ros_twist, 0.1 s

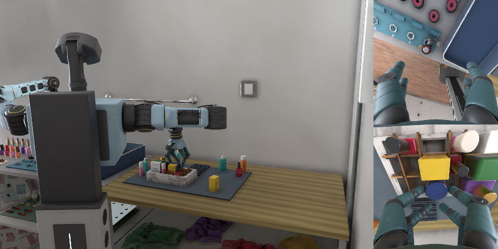R 406 -347 81, 16 -6 -99, 46 89 2, 43, tips 19 -29 131, 19 30 131, -19 14 128, -19 -14 128. L 508 285 254, 0 0 -100, 0 -100 0, 112, tips 19 66 131, 19 -66 131, -19 -66 131, -19 66 131. Base. Camera -1180 -402 599, 98 1 -20, 0 -100 -2

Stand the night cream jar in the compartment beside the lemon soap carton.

right_twist: {linear: {x: 0.000, y: -0.003, z: 0.058}, angular: {x: 0.00, y: 0.00, z: 0.00}}
right_gripper: {position: 0.048}
right_thumb: {thumb_x: 0.000, thumb_y: 0.016, thumb_z: 0.000}
right_index: {index_x: 0.000, index_y: -0.040, index_z: 0.000}
right_middle: {middle_x: 0.000, middle_y: 0.016, middle_z: 0.009}
right_ring: {ring_x: 0.000, ring_y: -0.016, ring_z: 0.009}
left_twist: {linear: {x: 0.000, y: 0.000, z: 0.000}, angular: {x: 0.00, y: 0.00, z: 0.00}}
left_gripper: {position: 0.112}
left_thumb: {thumb_x: 0.000, thumb_y: 0.000, thumb_z: 0.000}
left_index: {index_x: 0.000, index_y: 0.000, index_z: 0.000}
left_middle: {middle_x: 0.000, middle_y: 0.000, middle_z: 0.000}
left_ring: {ring_x: 0.000, ring_y: 0.000, ring_z: 0.000}
cmd_vel: {linear: {x: 0.000, y: 0.000}, angular: {z: 0.00}}
